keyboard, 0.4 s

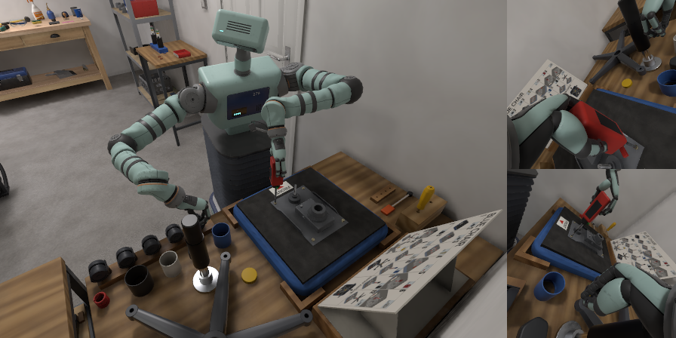R -187 649 545, 0 100 0, 100 0 6, 0, tips 10 36 103, 18 41 105, 3 42 105. L 61 593 710, -2 100 2, -23 -3 97, 35, tips 10 -15 104, 18 -62 105, 3 -64 105. Base. Camera 839, -2 64 77, 100 3 0

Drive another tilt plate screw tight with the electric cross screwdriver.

L> x15
